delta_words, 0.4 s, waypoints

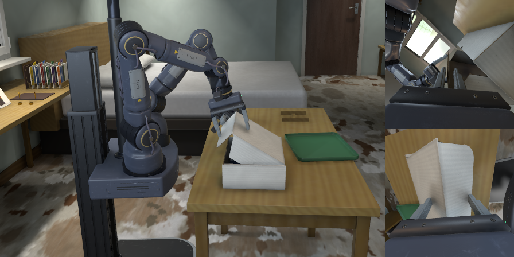R 124 475 1512, 25 97 -4, -96 26 13, 91. L 109 500 1657, -13 -1 -99, 79 60 -11, 19. Base. Camera 643, -1 30 96, 100 4 0

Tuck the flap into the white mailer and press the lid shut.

R right 1 tipaway 0 close 1 L right 23 up 10 away 54 tipaway 6 cw 2 tipright 2
